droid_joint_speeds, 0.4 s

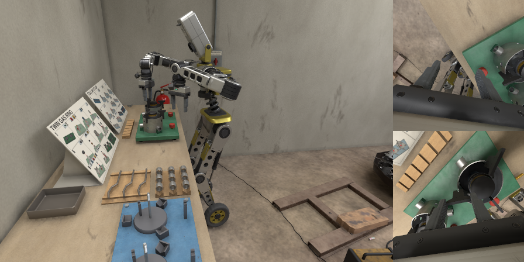R joints 105 14 -95 92 -76 89 -64, 420 -1 190, 0 0 -100, -64 -77 0, 47. L joints 94 84 -74 134 -76 104 -92, 290 310 205, 0 0 -100, 60 -80 0, 71. Torso joints 426. Base. Camera 562 1429 571, -29 -87 -40, -95 31 1

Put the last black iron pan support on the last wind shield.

[-0.03, 0.01, -0.02, 0.03, -0.04, -0.04, 0.00, 0.66, 0.00, 0.00, 0.00, 0.00, 0.00, 0.00, 0.00, 0.36, 0.000, 0.000, 0.000, 0.000]
